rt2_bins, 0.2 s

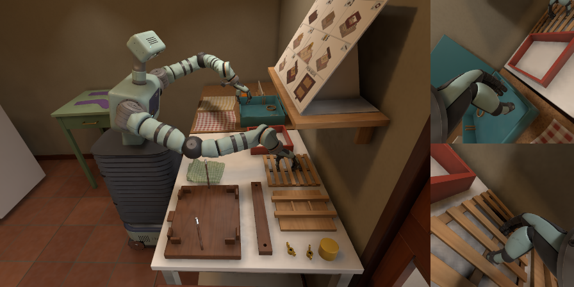R 762 -285 799, 0 0 -100, 100 -1 0, 50, tips 13 8 105, 17 71 106, 3 70 105. L 600 119 941, 0 0 -100, -99 16 0, 26, tips 13 -20 105, 18 -58 105, 4 -59 106. Base. Camera 547 -1068 1455, -9 83 -55, 100 5 -8

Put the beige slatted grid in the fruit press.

0 127 128 124 128 128 129 95 128 128 128 128 128 128 128 128 128 128 128 128 128 128 128 171 128 128 128 128 128 128 128 128 128 128 128 128
